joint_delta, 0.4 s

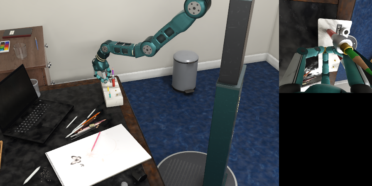R joints 2 36 50 3 -54 166, 611 -32 83, -12 -10 -99, -98 -15 13, 5, tips 0 -12 149, 9 5 148, -9 5 148. Torso joints 743. Base. Camera -239 1485 1145, 32 -77 -56, -93 -37 -1

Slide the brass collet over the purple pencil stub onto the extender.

R500494689495316510496t500516491i481489486m519489486 B500500500
